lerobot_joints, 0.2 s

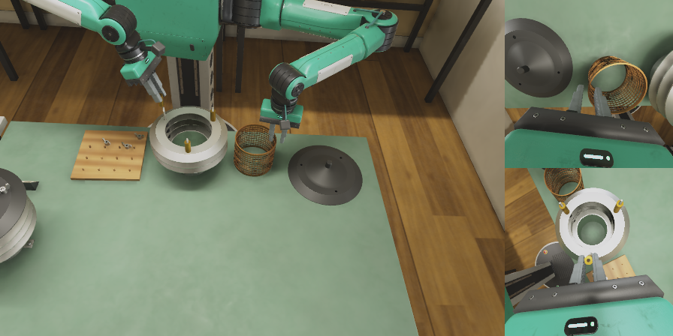R joints 125 22 -109 117 -64 51 5, 449 49 236, 6 38 -93, 99 -17 -1, 14. L joints 112 77 -110 124 -86 89 -139, 449 387 132, 0 0 -100, -9 -100 0, 22. Torso joints 556. Camera 1215 336 945, -62 -1 -79, -11 99 8
{"right_j1.pos": 125.1, "right_j2.pos": 22.2, "right_j3.pos": -108.9, "right_j4.pos": 116.5, "right_j5.pos": -63.6, "right_j6.pos": 50.8, "right_j7.pos": 5.4, "right_grip.pos": 13, "left_j1.pos": 111.6, "left_j2.pos": 77.0, "left_j3.pos": -109.8, "left_j4.pos": 123.6, "left_j5.pos": -85.7, "left_j6.pos": 88.6, "left_j7.pos": -139.3, "left_grip.pos": 20, "t1.pos": 556.3}

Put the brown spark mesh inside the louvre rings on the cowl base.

{"right_j1.pos": 124.8, "right_j2.pos": 21.6, "right_j3.pos": -109.1, "right_j4.pos": 116.4, "right_j5.pos": -64.2, "right_j6.pos": 50.0, "right_j7.pos": 5.9, "right_grip.pos": 0, "left_j1.pos": 110.7, "left_j2.pos": 77.0, "left_j3.pos": -110.1, "left_j4.pos": 123.8, "left_j5.pos": -86.5, "left_j6.pos": 87.7, "left_j7.pos": -139.1, "left_grip.pos": 20, "t1.pos": 556.3}
